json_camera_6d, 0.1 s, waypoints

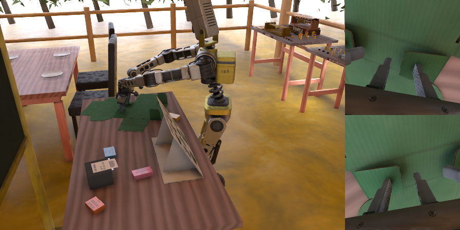R -325 -94 2133, -22 94 25, -9 24 -97, 42. L -342 -48 2035, -16 74 66, -18 63 -75, 42. Base. Camera 906, -2 -89 -45
{"right": {"position": [-0.325, -0.094, 2.133], "rotation": [0.973, 0.230, -0.029, -0.085, 0.240, -0.967], "gripper": 0.042}, "left": {"position": [-0.342, -0.048, 2.035], "rotation": [0.972, 0.235, -0.028, -0.175, 0.635, -0.753], "gripper": 0.042}, "base": [0.000, 0.000, 0.000]}

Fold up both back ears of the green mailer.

{"right": {"position": [-0.327, -0.083, 2.137], "rotation": [0.973, 0.231, -0.028, -0.085, 0.240, -0.967], "gripper": 0.042}, "left": {"position": [-0.342, -0.038, 2.045], "rotation": [0.971, 0.236, -0.027, -0.175, 0.637, -0.751], "gripper": 0.042}, "base": [0.000, 0.000, 0.000]}
